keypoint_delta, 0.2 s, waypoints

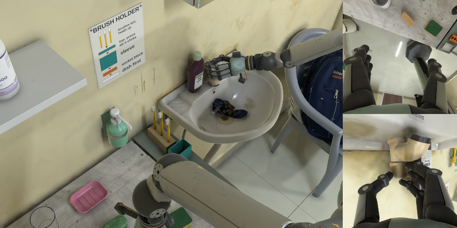R 180 1082 1216, -93 31 19, -21 -1 -98, 31, tips 0 -24 144, 23 20 146, 0 24 146, -23 4 145. L -28 920 383, 0 100 0, 53 0 85, 126, tips 0 76 145, 23 -74 147, 0 -74 147, -23 -74 147. Base. Camera 1259, 1 75 66, 100 -1 0

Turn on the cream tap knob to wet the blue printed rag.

R495499501501498504499499495t500499500i500501500m500501500r500501500 L499501500500499501500499501 B500500500
